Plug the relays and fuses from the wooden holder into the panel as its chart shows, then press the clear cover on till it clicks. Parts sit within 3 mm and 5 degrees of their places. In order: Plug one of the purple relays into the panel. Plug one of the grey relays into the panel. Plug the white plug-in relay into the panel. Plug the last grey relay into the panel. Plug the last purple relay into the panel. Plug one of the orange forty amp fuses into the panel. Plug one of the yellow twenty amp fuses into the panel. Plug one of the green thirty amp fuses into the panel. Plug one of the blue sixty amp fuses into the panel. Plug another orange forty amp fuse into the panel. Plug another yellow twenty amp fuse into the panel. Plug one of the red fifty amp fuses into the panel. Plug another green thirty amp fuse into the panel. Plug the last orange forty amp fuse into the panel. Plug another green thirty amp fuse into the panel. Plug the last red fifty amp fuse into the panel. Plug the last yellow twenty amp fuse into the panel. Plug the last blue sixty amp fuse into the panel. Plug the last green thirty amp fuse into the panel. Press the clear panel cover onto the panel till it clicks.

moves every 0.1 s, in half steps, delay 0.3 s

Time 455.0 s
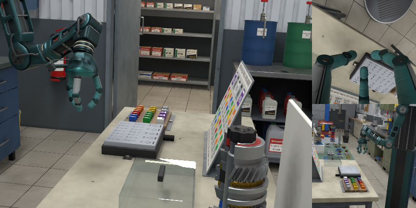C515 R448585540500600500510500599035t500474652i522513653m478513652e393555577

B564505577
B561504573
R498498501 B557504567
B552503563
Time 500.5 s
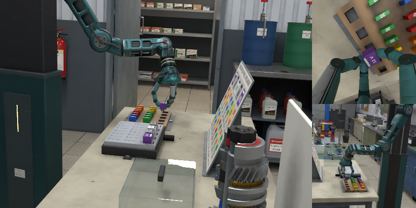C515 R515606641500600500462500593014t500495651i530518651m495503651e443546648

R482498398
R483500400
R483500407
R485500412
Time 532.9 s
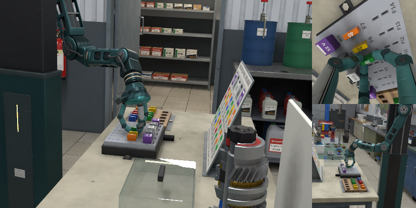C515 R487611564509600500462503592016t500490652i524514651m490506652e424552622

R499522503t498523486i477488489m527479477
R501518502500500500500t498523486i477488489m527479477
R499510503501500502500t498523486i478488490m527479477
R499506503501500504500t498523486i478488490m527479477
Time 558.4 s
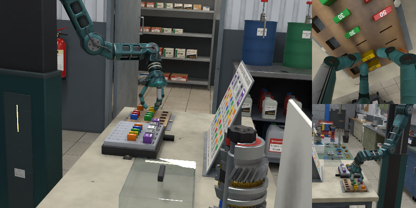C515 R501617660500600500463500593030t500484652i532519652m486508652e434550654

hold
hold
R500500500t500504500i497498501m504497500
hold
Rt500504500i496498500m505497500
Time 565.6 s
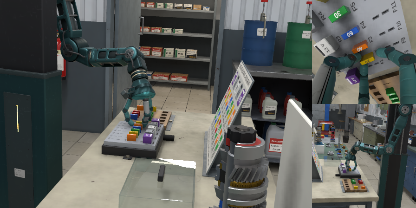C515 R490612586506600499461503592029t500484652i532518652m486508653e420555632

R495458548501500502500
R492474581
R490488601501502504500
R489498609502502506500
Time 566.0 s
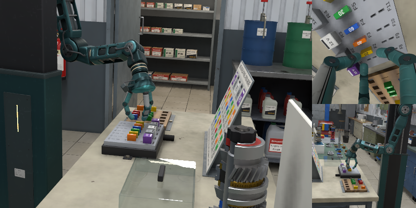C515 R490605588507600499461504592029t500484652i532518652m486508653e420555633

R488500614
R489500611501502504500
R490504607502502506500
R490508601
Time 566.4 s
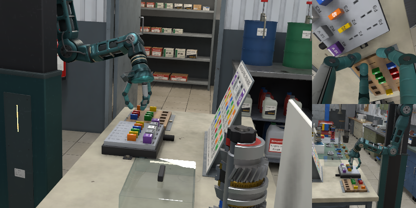C515 R488602608504600499462502592029t500484652i532518652m486508653e415556639

R490524584501500504500
R494542563
R497552535503500503500
R500554513
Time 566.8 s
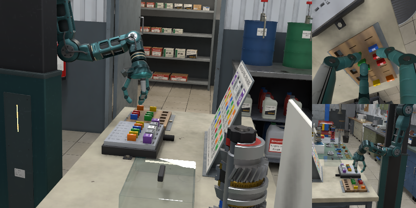C515 R485602631502600499462502593029t500484652i532518652m486508653e413557643

R501548502
R500536500
R500524500
R500514500
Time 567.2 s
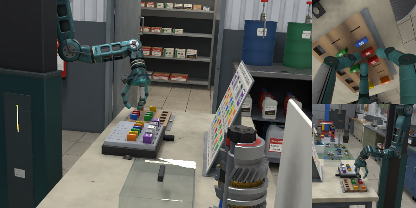C515 R484612640500600500462500593029t500484652i532518652m486508653e413557644

R500506500
R500502500
hold
hold
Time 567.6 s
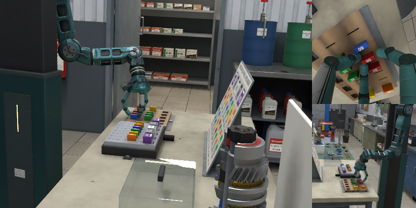C515 R484618640500600500462500593029t500484652i532518652m486508653e413557644

Rt500502500i498499500m503499500
Rt500504500i496498500m504497500
Rt500504500i496498500m505497500
Rt500504500i496498500m505497500
Rt500499500i496498500m500500499
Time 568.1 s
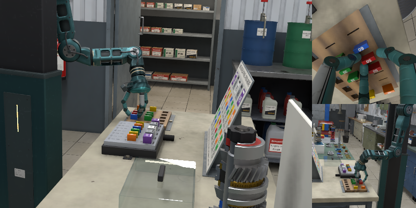C515 R484619640500600500462500593028t500485652i531518652m486508653e413557644

R500500500t500504498i494497498m507496496
R500494500t500513493i483490493m518489488
R502484499t500517490i479488490m522487485
R500468500
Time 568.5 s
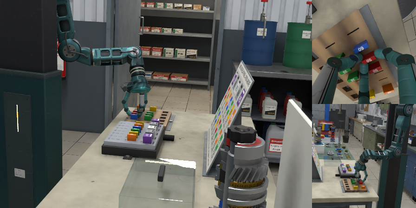C515 R484618640500600500462500593022t500487653i528516653m489506654e413557644

R501456497t500516491i481489491
R501444485
R505436466
R510446437
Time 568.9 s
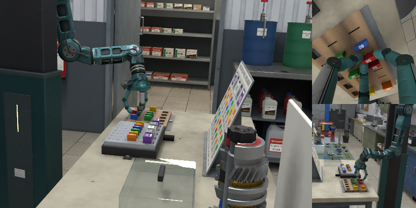C515 R484615640500600500462500593018t500489652i526515652m490506652e413557644

R515464413t500518490i479488490m523486483
R516484397t500520489i476486488m526484481
R516494393t500522487i473484486m528483478
R517500395i474485486m528483478
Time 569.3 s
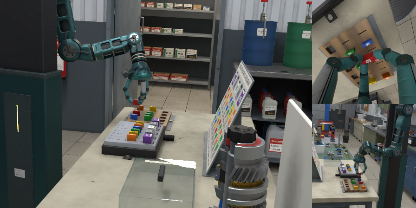C515 R485603633500600500462500593018t500489652i526515652m490506652e414556643

R515502402m527483478
R513506415m527483478
R510514431
R507524453m527483478
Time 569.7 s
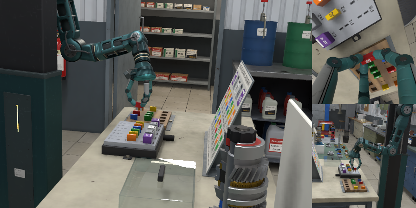C515 R489601610500600501462499593017t500489652i525515651m491505652e419555638

R504530473m527483478
R501528489m527482478
R499518498t500517491i481489491m521486485
R501508502t500516491i483489492m519486486
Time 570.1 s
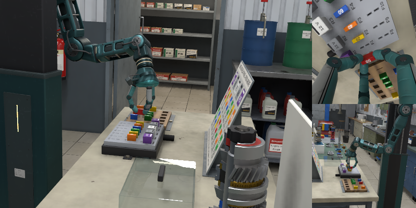C515 R491604595500600501462499593017t500489652i525515651m491505652e424554634

Rm519486486
R500500500m519486486
Rm519486486
R498500501499500498500m519486486
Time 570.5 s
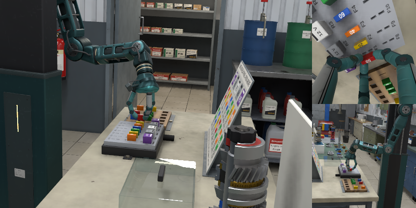C515 R492608594500600500462499593018t500489652i525515651m490505652e423554633

R498502501499498496500i483489492m519486486
R496506501498496494500i483489492m519486486
R498508501i483489492m519486486
R498510501499498498500i483489492m519485486
R500510500i483489492m519485486
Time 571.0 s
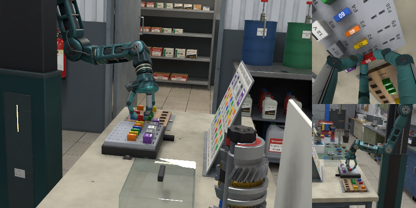C515 R492608594501600500462501592018t500489652i525515651m490506652e422554634

R500512500t499516491i483489492m519485486
R498514501499500498500t499518489i480487490m521484483
R498516501499500496500t499520488i477486488m524482481
R496514501500500494500t499522486i475484486m526481478
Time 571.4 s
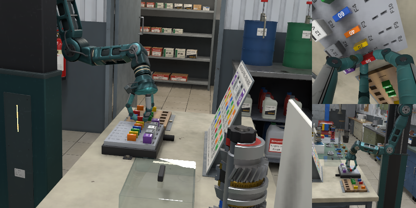C515 R491610594503600499460502592018t500489652i525515651m490505652e421555634

R496516501t499522487i475484487m526481478
R496520501501500496500i476485487m526481478
R496522501499500496500t499522487i476485488m526481478
R496522501t499522487i476485488m526480478
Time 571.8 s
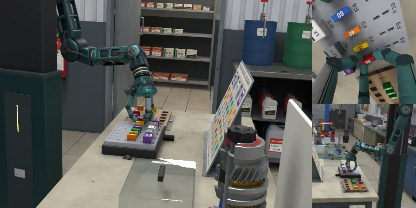C515 R491611594506600498460504592017t500489651i525514651m491505652e419555635

Rt499522487i476485488m526480478
R498510501t499522486i476485488m526480478
R500504500502500506500t499522486i477485488m526480478
R500502500t499522487i477485489m526480478
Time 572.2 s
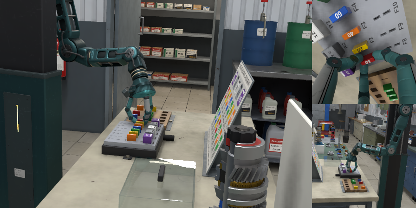C515 R491612594509600498460506592017t500489651i524514650m491505652e418555635

R500500500501500504500t499522487i477485489m526480478
Rt499522486i477485488m526480477
R500500500t499520488i480487491m523481481
Rt499516491i485490494m518483486
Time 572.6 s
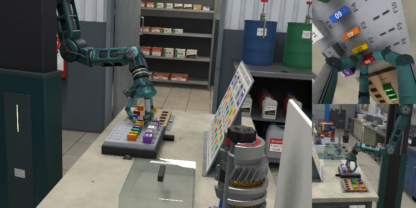C515 R491612594507600499460504592017t500489651i524514650m491505652e419555635

Rt499516491i485490494m518483485
Rt500497500i503502499m502497497
Rt500496500i507504499m494504500
Rt500495499i506504498
Ri508505500m493504500
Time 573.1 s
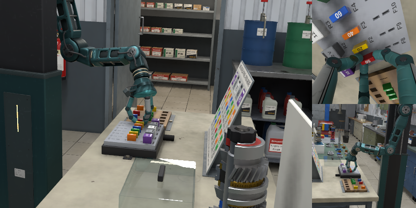C515 R491612594506600499460503592018t500489652i525514651m490506652e419555635

Rt500500501i504502501m498501500
Ri501501502m501499500
hold
Ri498499501
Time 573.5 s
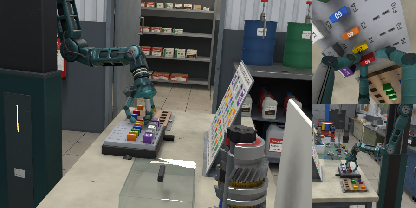C515 R491612594506600499460503592032t500483651i533519650m484509652e419555635

Ri499499501
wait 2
R500492500t500499500
R500482500
R501468504
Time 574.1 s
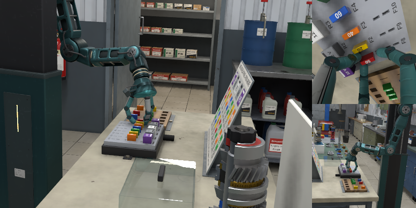C515 R491612594506600499460503592030t500485652i532519652m486508652e419555635

R501456510501502502500
R506458536
R512468566501500502500
R515484588501500504500
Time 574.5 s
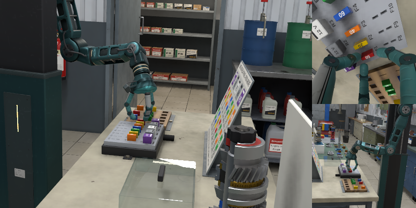C515 R491607594506600499460504592030t500484652i532519652m486508652e419555635

R517496600502502506500
R518500602
R518500602501502504500
R517506593501502504500
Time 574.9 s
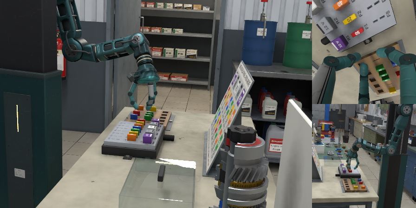C515 R494602609504600499461503592030t500484652i532519652m486508652e420555638

R516514583
R511532564503500503500
R506546542
R503550520
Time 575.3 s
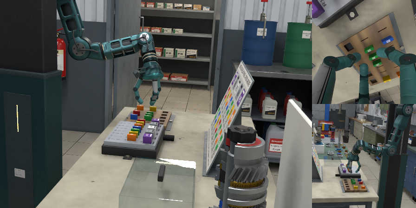C515 R497602630502600499462502593030t500484652i532519652m486508652e424554643

R502548506
R500540500500502500500
R500532500
R500522500
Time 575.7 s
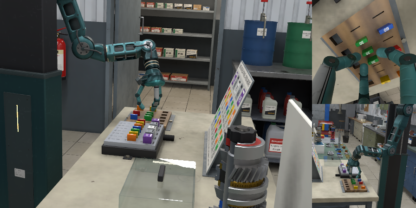C515 R498612638500600500462500593030t500484652i532519652m486508652e426553645

R500512500
R500504500
hold
hold
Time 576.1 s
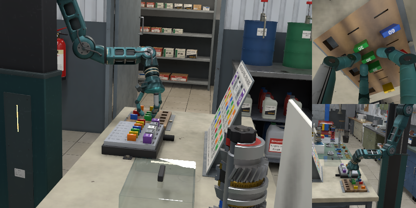C515 R498618638500600500463500593030t500484652i532519652m486508652e427553646

Rt500502500i498499500m501499500
R497502499t500505500i496498500m503498500
hold
Rt500505500i496498500m504498500
Rt500501500i496498500m499500500
Rt500499500i496498500
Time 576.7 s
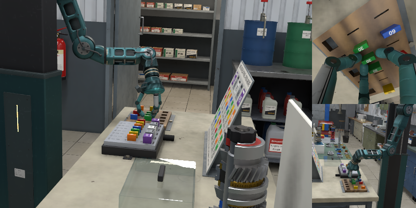C515 R498619638500600500463500593025t500487652i530517652m487507652e427553646

R501494502t500506497i494497498m507496496
R501484502t500514493i484491493m518490490
R500470500t500518490i481489490m522487486
R499458496t500516491i482490492m520488487
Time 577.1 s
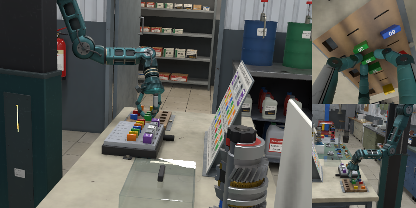C515 R498619638500600500463500593022t500488653i527515652m487508652e427553646

R495444487
R490436472
R483446444t500517491i482490492m521488486
R474462418t500519489i479488490m524486483
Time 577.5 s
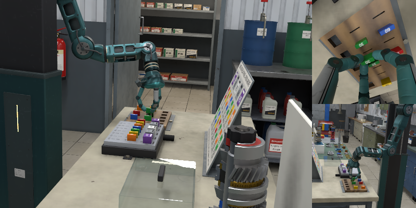C515 R498611637500600500463500593017t500490652i524514651m489506652e426553645

R470482405t500521487i477486488m526485481
R470492398t500516491i484490493m520488487
R468500399
R467500397
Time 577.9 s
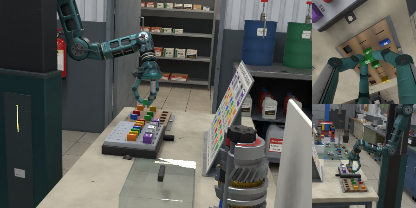C515 R494601624500600500463500593017t500490652i524514651m489506652e423554642

R467500397
R467500397
R470500398t500518489i481489491m523487484
R469500396t500520488i478487489m525485482
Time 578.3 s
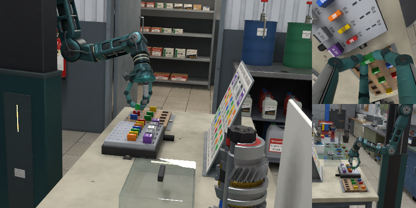C515 R487601602500600500463500593017t500490652i524514651m489506652e419555637

R467500397t500518489i481489491m523486484
R468498399t500520488i478488489m525485482
R470498405t500522486i476486487m527484479
R471500408m527484479
